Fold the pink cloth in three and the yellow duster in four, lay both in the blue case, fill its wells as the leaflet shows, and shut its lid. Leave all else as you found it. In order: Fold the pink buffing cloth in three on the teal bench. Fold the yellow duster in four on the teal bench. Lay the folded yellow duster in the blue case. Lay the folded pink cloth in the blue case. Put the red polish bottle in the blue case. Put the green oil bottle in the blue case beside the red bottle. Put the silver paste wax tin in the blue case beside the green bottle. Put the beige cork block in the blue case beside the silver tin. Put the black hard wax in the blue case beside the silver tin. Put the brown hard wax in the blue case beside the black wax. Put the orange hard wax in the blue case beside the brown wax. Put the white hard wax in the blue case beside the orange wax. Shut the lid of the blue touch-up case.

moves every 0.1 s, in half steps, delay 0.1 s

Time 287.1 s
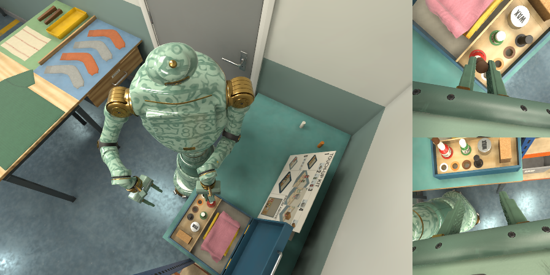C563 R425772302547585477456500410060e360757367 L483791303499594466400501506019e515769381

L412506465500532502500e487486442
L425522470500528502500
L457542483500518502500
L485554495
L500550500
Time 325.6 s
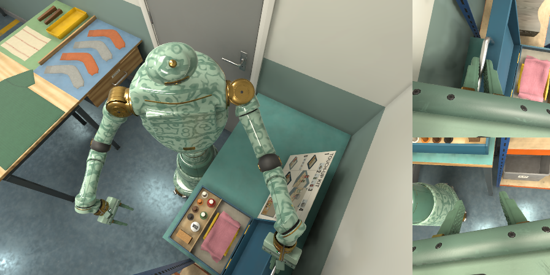C563 R390784283558580483473500404060e354752364 L544736233488581443419525553010e550728327

hold
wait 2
L493494506
L484492512498498498500
L477488516
L473488516
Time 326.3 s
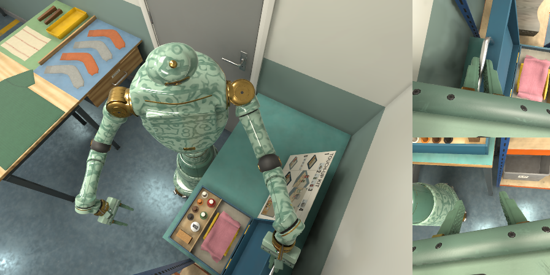C563 R390784283558580484473500404060e354752364 L542735234489581443419526553010e550729327

L472488519498498500500
L468488520
L462488523498500500500
L455488527498500498500e479520505
L448488532
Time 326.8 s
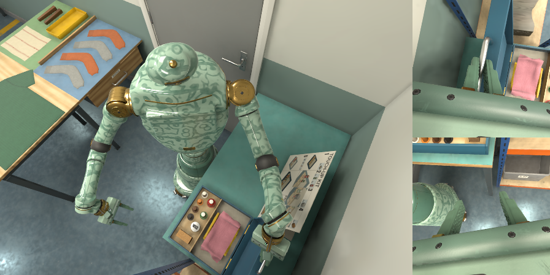C563 R390784283558580484473500404060e354752364 L534732239490581442419528552010e547732328

L441490536498498500500
L435494538496500499500
L433498540496500499500
L431502540498500498500
L431506538498500498500
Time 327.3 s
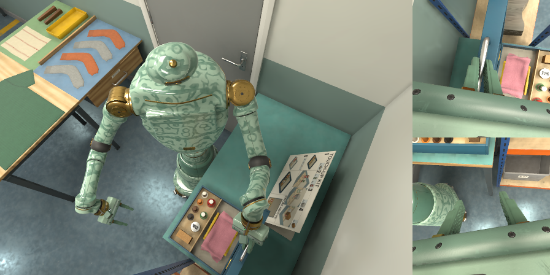C563 R390784283558580484473500404060e354752364 L519730250493580440420532551010e541738330

L431510538
L431514538498500500500
L431518538498500498500
L431522538498500498500
L432526536498500498500
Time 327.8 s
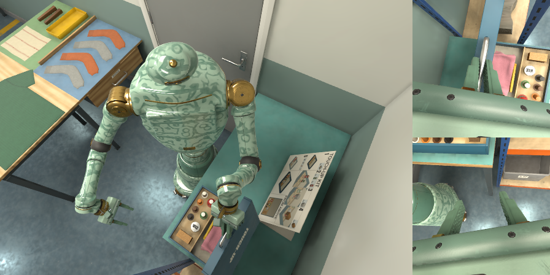C563 R390784283558580484473500404060e354752364 L501732261496579439421535551010e531744333

L434530536498500498500
L434534536498500498500
L436538533498500498500
L440540532498500498500
L442544532498500498500
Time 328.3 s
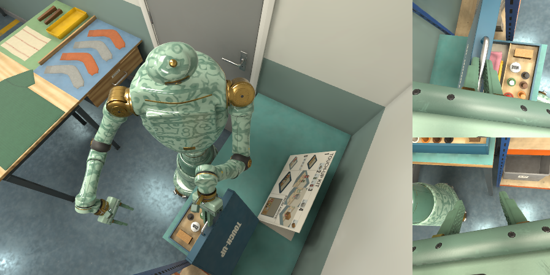C563 R390784283558580483473500404060e354752364 L484740272499577437422539550010e522751339

L443548529498502498500
L445550529498502498500
L449554526500500498500
L451556526500500498500
L452560525499502496500
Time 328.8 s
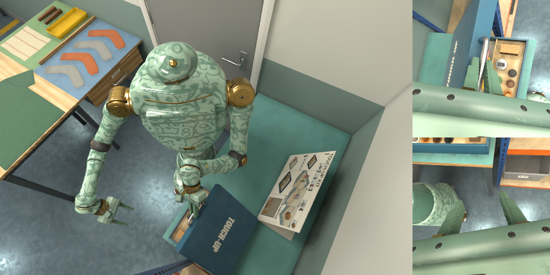C563 R390784283558580483473500404060e354752364 L470753281501576435423542548010e519756345

L456562524499502496500e504506507
L460566522500502498500
L464566521500502498500
L468568520501502496500
L472570519501502496500
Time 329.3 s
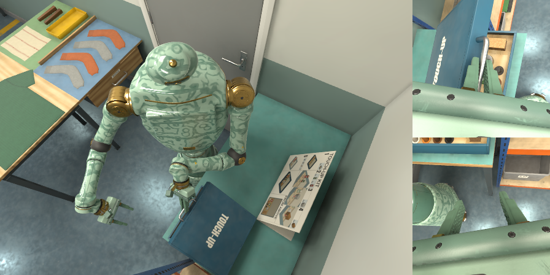C563 R390784283558580483473500404060e354752364 L458769288503574432425546547010e519758348

L475568516501502496500e497502503
L480564513501502496500e496500499
L486558511e494500501
L490552509503502497500e494502501
L494548508503502495500e494500501
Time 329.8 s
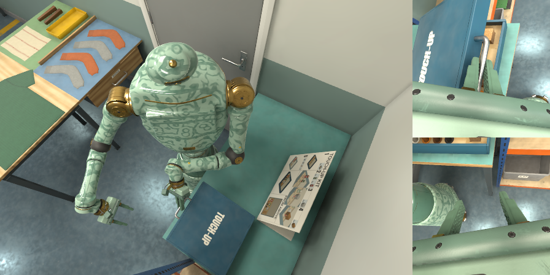C563 R390784283558580483473500404060e354752364 L451787292505572431426549546010e517759350

L495544505e494500501
L497538505e494500501
L499534504503500495500e494500499
L501532504
L500530502502502498500
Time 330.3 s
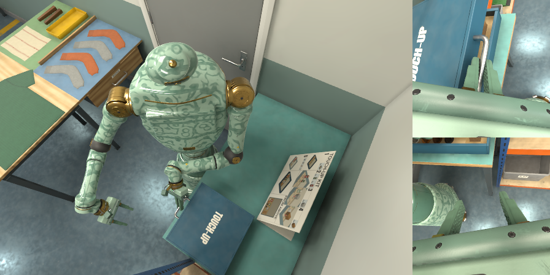C563 R390784283558580483473500404060e354752364 L448798294506571430427551545010e515759350

L502526502502502498500
L502520502
L504514501
hold
hold
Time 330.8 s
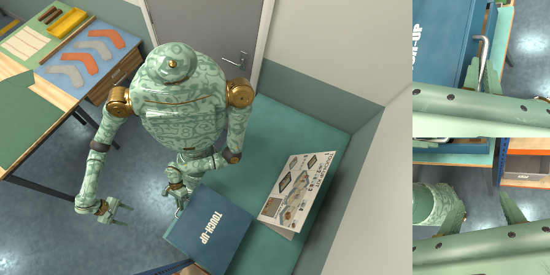C563 R390784283558580483473500404060e354752364 L447803295506571430427551545010e514759351

hold
L504508501
L504514501
L504518501
L504518501501500496500
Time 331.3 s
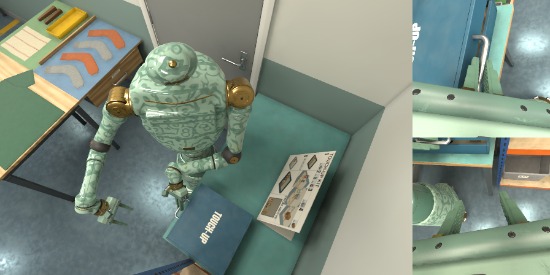C563 R390784283558580483473500404060e354752364 L447805295506571430427551545010e514759351

L504518501
L504514501
L504512501
L504512501
L504510501
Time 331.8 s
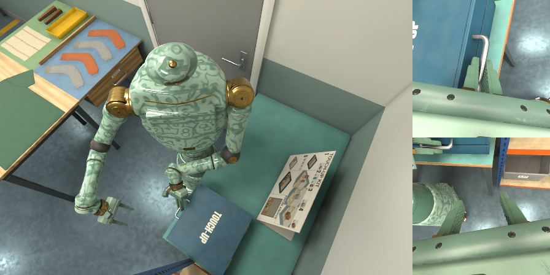C563 R390784283558580484473500404060e354752364 L447809295507570429428552545010e513759351

L506506501
L506508501
hold
hold
L506510501503502497509
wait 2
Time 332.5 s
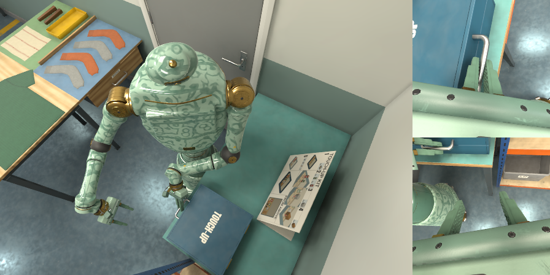C563 R390784283558580483473500404060e354752364 L447810295507571430428553545011e512759351

L505504497
hold
hold
L503498497
L504494499
L503488505
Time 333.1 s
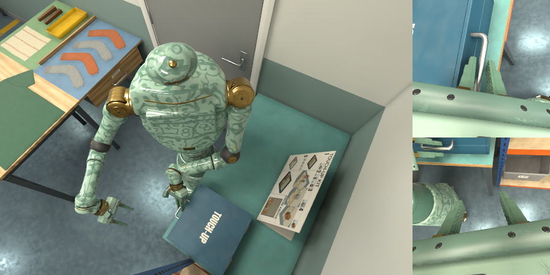C563 R390784283558580484473500404060e354752364 L447811295507572431429552546018e512759351

L503484512
L500478518
L498474525e504506509
L497470530e503506514
L497468530e500508518
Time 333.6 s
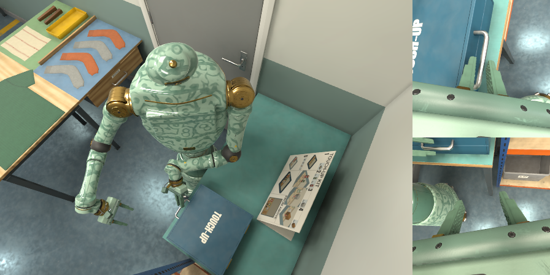C563 R390784283558580484473500404060e354752364 L447805300507571430429553546019e514761353

L499480521e499506513
L500494508
hold
hold
hold
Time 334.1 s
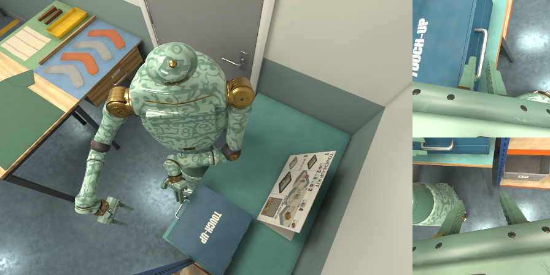C563 R390784283558580484473500404060e354752364 L447802303508571431429553546019e514762356

L504478501504500507540
L511456502507500515540
L521446501512496518534
L527444500517494521500
L535452500517490521500e527506510
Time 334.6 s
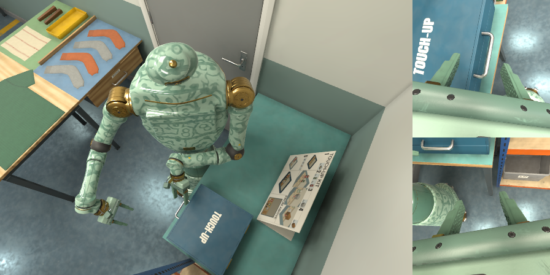C563 R390784283558580484473500404060e354752364 L450792304500577436423541549070e518763357

L543464500516486517500e524506513
L548470501518486516500
L546472502518486516500
L546474502518484516500
L544474502518484516500
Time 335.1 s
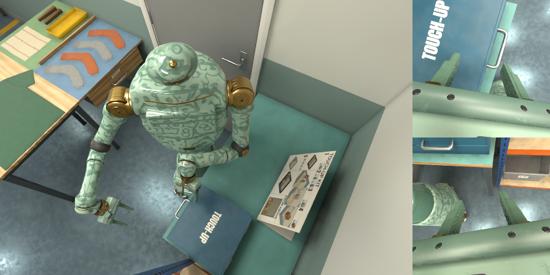C563 R390784283558580484473500404060e354752364 L461783304493586450412518544070e524765361

L537476502515486513500
L531480501513490511500
L527484502512492509500
L523486501508492506500
L513492501505496503500
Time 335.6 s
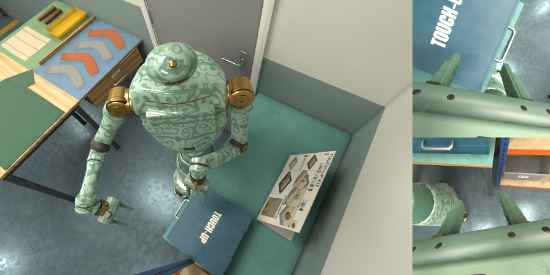C563 R390784283558580484473500404060e354752364 L471777304487591461407501535070e523767367

hold
hold
hold
hold
L500500500
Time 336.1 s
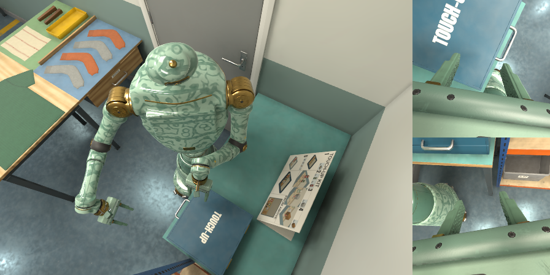C563 R390784283558580484473500404060e354752364 L472777304486591462406500535070e522767368

hold
hold
hold
hold
hold
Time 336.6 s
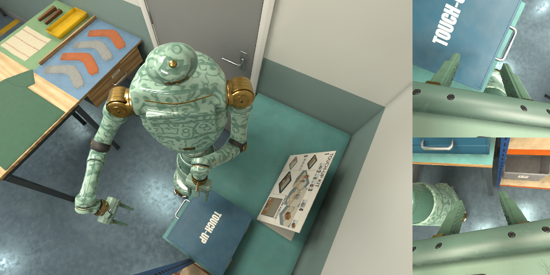C563 R390784283558580484473500404060e354752364 L472777304486591462406500534070e522767367

done
